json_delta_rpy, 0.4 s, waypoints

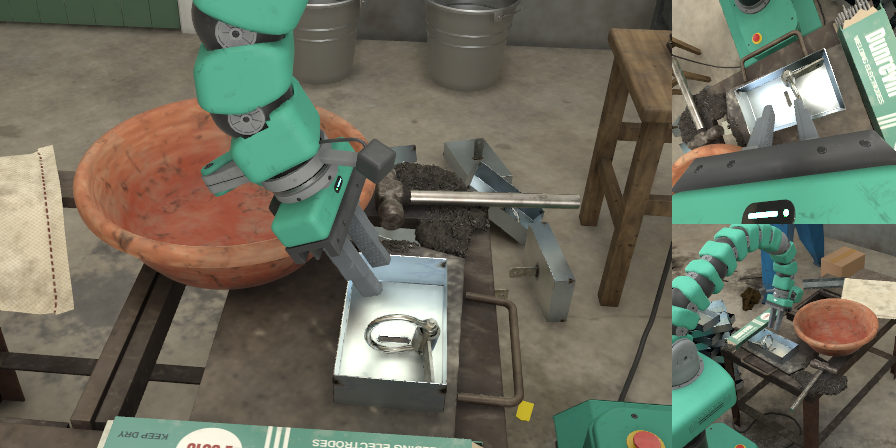R 548 40 102, -49 -7 -87, 15 98 -16, 28. Camera 521 632 592, 8 -80 -59, -99 -10 0

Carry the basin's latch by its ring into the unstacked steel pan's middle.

{"arm": {"position": {"x": 6.1, "y": 6.3, "z": -8.3}, "rotation": {"roll": 6.4, "pitch": 7.5, "yaw": 13.7}}}
